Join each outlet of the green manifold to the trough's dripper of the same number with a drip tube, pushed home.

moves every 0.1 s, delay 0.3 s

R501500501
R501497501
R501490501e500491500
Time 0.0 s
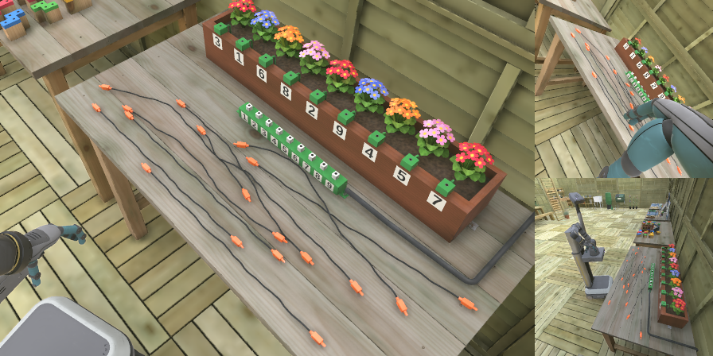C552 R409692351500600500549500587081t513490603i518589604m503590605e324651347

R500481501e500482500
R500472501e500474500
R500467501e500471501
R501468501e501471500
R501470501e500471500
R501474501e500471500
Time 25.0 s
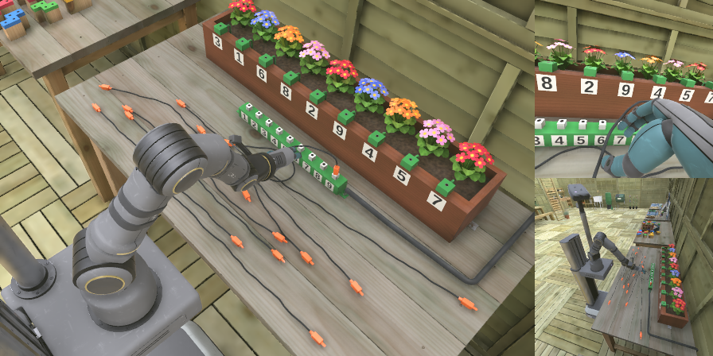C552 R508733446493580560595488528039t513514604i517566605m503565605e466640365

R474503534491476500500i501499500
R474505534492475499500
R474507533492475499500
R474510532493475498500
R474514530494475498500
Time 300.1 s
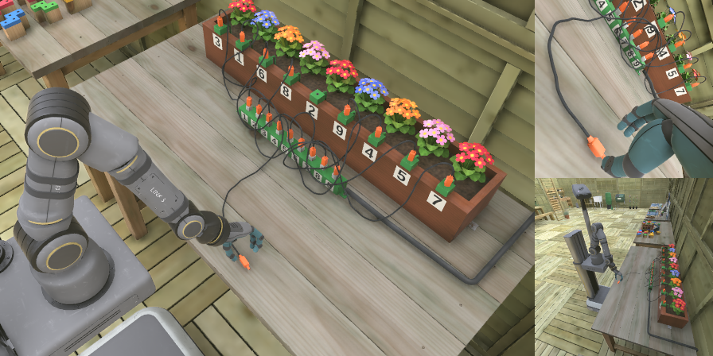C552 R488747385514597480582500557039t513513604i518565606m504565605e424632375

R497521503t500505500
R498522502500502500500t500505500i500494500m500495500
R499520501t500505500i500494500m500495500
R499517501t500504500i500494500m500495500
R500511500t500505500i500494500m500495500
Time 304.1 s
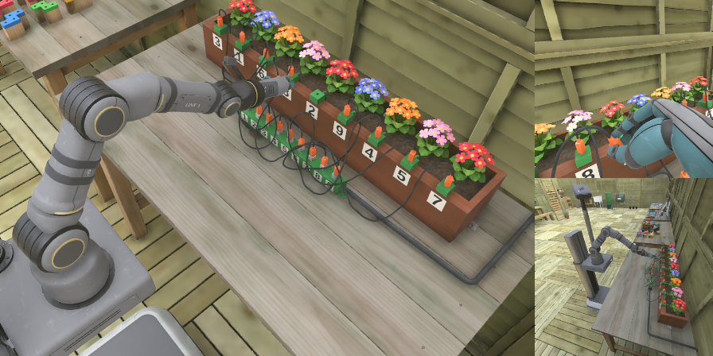C552 R511702482511554583599489494008t513528604i519547606m504549605e430642393

R542510505519508503500
R525506501513505502500
R513503499508503501500
Rt504512496i498491496m499496498
hold
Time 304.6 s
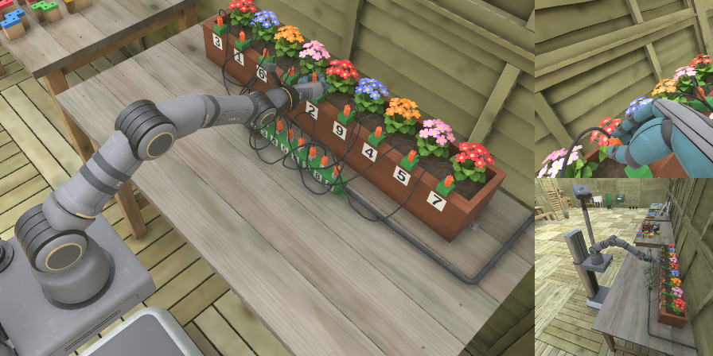C552 R532706488519530594598497481008t513528604i519547606m504549605e447661398

Rm500496498
Rt503513496
hold
hold
hold
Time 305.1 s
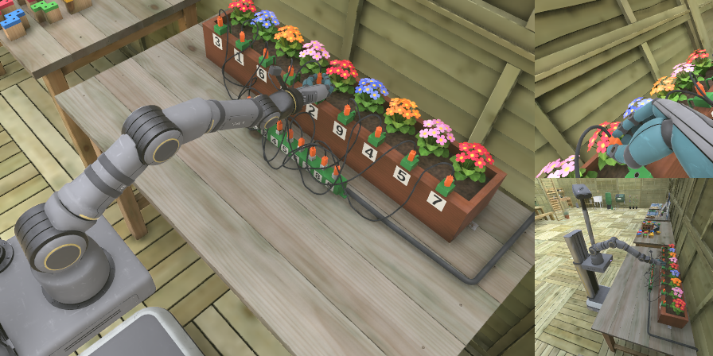C552 R534706488520525595598499479008t514527604i518548606m503549605e449664399

R500499499
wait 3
R500509498
R499517498
R499520498
R499517499
R500513499
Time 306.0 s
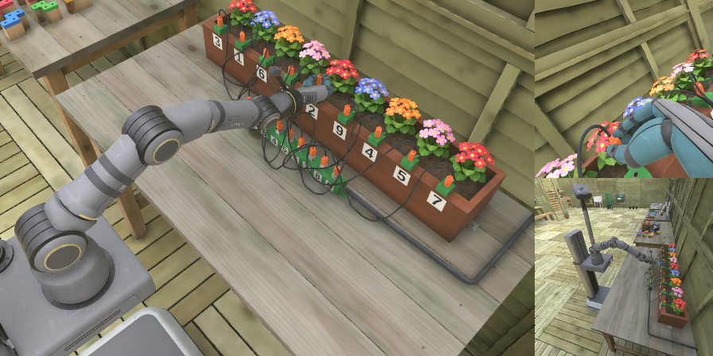C552 R534707488521525595598499479008t514527604i518548606m504549605e449664398

R500511499
R500508499t501513496m500497499
hold
R500503500
Rt500515495i498488496
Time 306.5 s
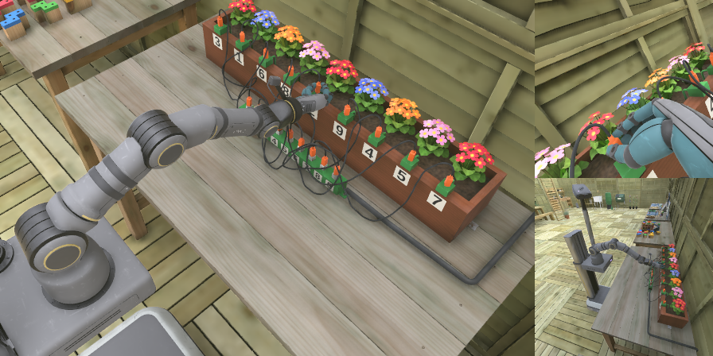C552 R534713488521525595598499479008t514527605i518548606m504549605e451667399

Rt500517494i498487495m500496498
hold
hold
R499504501498500495500t501520492i500485494m500495498
R498507502497500491500t503529486i499479490m500492496
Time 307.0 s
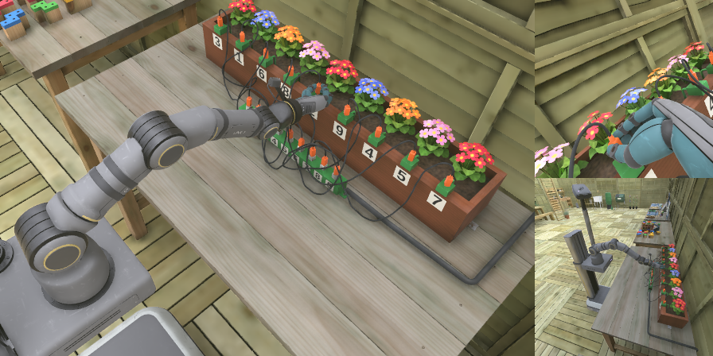C552 R534714488521525595598499479008t514528604i517548606m504549605e451668399

R497511502497500490500i499478490m500491496
R498513502498500492500t502530486i498477489
R498515502i497477489
R497516503498500497500e498509508
R496514503
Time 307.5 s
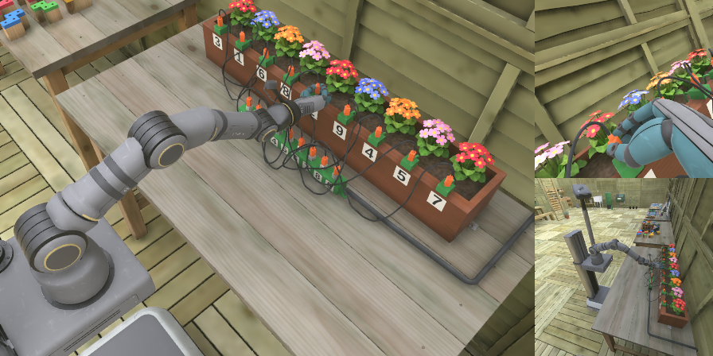C552 R534715488523525594597491479007t515529604i519548606m503549605e451669400

R495515504498500499500t499527486i498475487m501490495
R495514505
R495513505t499526486i498474488
R498507503499499503500
R502500501500499506500
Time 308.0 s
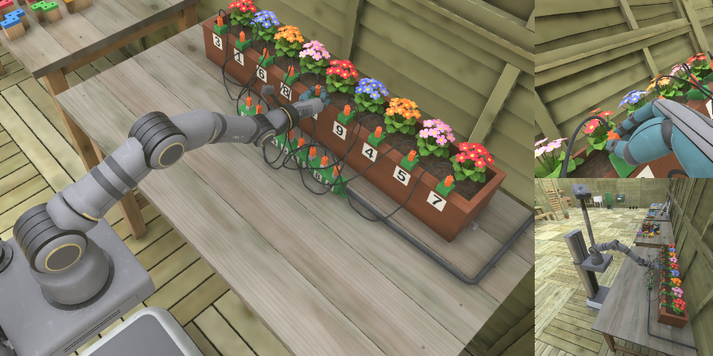C552 R533717488525524594596485478006t519532604i518551607m503550605e450671402

R503497500501499510500
R504496499501499512500
R503496499501499510500
Ri499476489m500490496
hold
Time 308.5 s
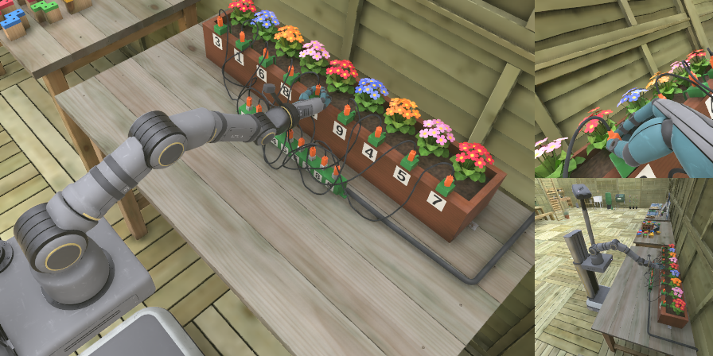C552 R533717488523525594597490479006t518532603i517551607m503550605e450670402

R500498500
hold
hold
Rt500514495i499488496m501495498
Rt501500500i499500500m500499500
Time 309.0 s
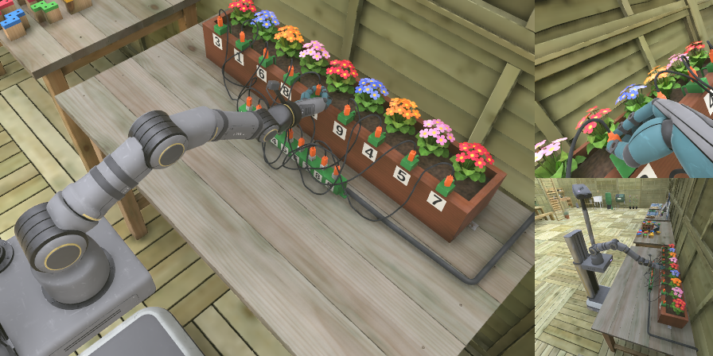C552 R534717488521526594598497479006t517531603i518550607m502550605e451669400

Rt500499500i500501500m500501500
Rt500499500i500502500m500502500
Rt500499499i500502499m500502499
Rt500498499i500503499m500503499
Rt499491500i500509499m500508500
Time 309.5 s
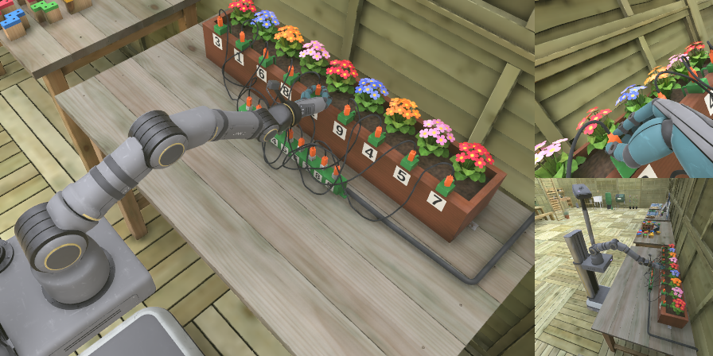C552 R534716488521526594598497479010t517528604i518551607m502551606e451669400

Rt497486501i500513499m501512500
Rt497488501m501511500
hold
Rt498497500i500502500
hold
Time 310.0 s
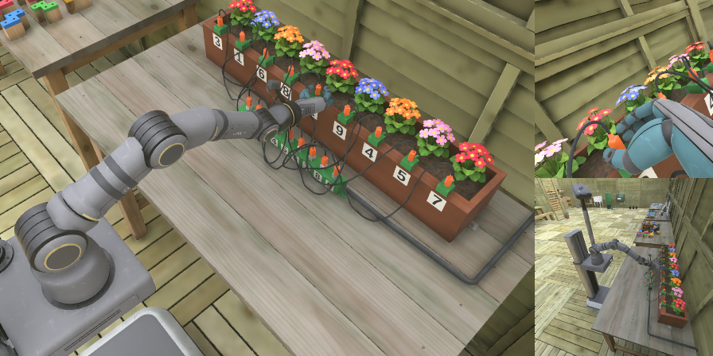C552 R534716488521526594598497479030t515518604i518562606m503561605e451669400

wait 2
R500499498
hold
R499498493
R496495484
R487491471
R476486458
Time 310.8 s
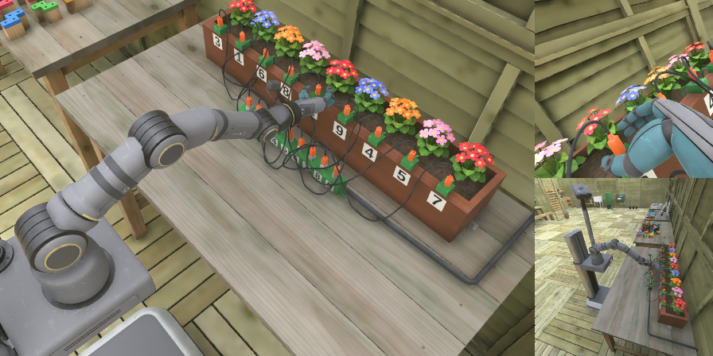C552 R534716488521526594598497479039t513514604i518566605m503565605e451668400

R464484450
R454483448
R448484450
R444485451500500500500
R444487452
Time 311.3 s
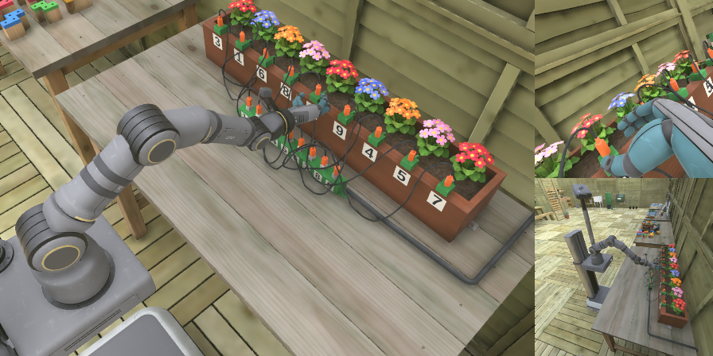C552 R528713476521526594598497479039t513514604i518565605m503565605e448657393

R444490453
R451493458
R461496467
R474498477
hold
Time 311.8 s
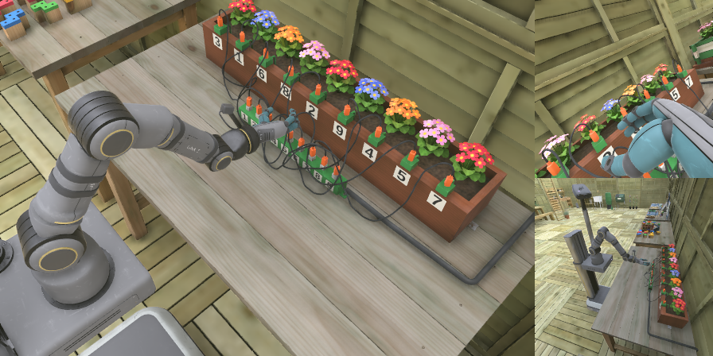C552 R507707456521525594598497479039t513514604i518565605m503565605e435639381

hold
hold
hold
hold
hold
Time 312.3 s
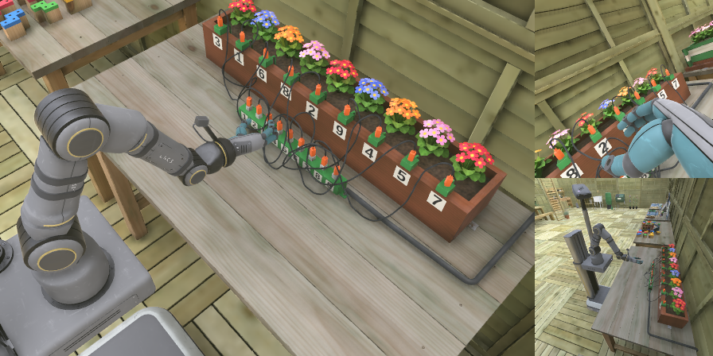C552 R496706447521525594598497479039t513514604i518565605m503565605e428634377

hold
hold
hold
hold
hold
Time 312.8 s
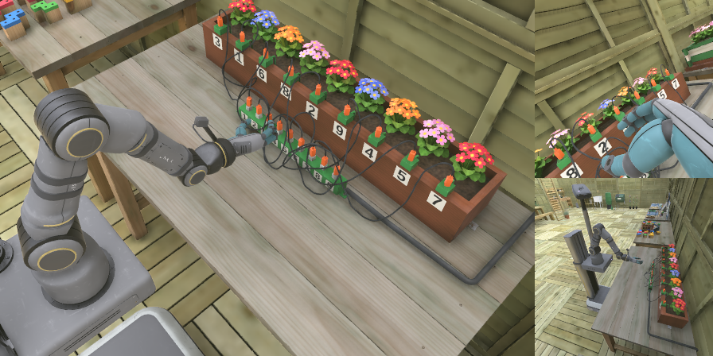C552 R496706447521525594598497479039t513514604i518565605m503565605e428634376

hold
hold
hold
hold
hold
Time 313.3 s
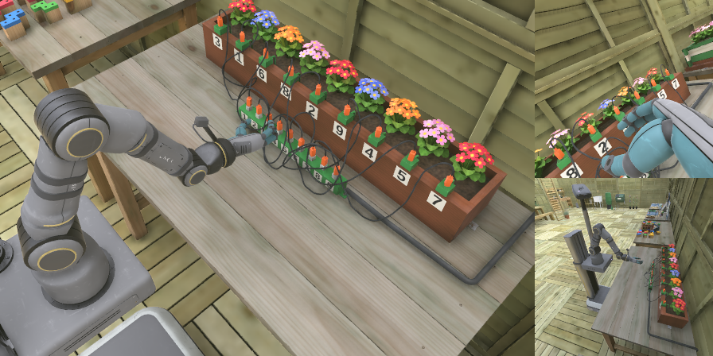C552 R496706447521526594598497479039t513514604i518565605m503565605e428634376

done
